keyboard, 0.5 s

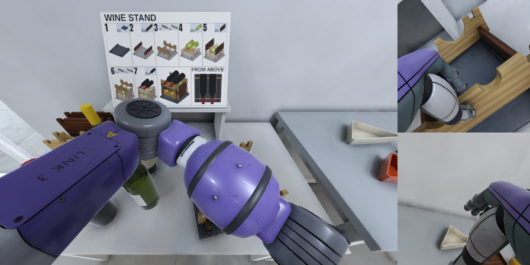R 441 118 216, 22 92 32, 52 -39 76, 96, tips 15 -12 123, 21 106 124, 4 106 125, -13 107 122. L 130 408 139, 0 100 3, 13 3 -99, 11, tips 16 -34 125, 21 -60 126, 4 -59 126, -13 -57 122. Base. Head 0 43. Camera 513, 0 68 73, 100 0 0

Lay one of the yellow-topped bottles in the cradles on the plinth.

L> a3 r31 w1 k1 e1 z34 thumb -1 19 0 index 0 -18 0 middle 0 -18 0 ring 0 -20 0
